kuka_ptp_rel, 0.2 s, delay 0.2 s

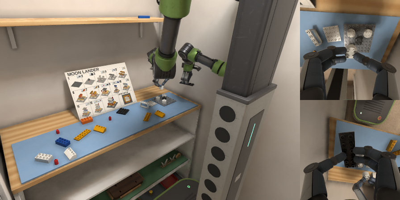R joints -11 -17 122 -40 -97 -105, 364 -240 174, 0 0 -100, -30 95 0, 14, tips 0 -17 130, 12 15 130, -12 15 130. L joints -34 20 74 35 -73 117, 498 -132 134, 0 1 -100, -4 -100 -1, 14, tips 0 16 130, 12 -15 131, -12 -15 131. Torso joints 775. Base. Camera -391 725 626, 68 -58 -44, -64 -77 3

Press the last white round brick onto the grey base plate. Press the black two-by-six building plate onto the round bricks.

R: PTP_REL {A1 0.01, A2 0.07, A3 -0.08, A4 0.00, A5 0.00, A6 -0.01}
R: GRIP(0.0)
L: PTP_REL {A1 -1.05, A2 2.04, A3 -7.61, A4 2.06, A5 5.33, A6 -2.43}
L: GRIP(0.0)
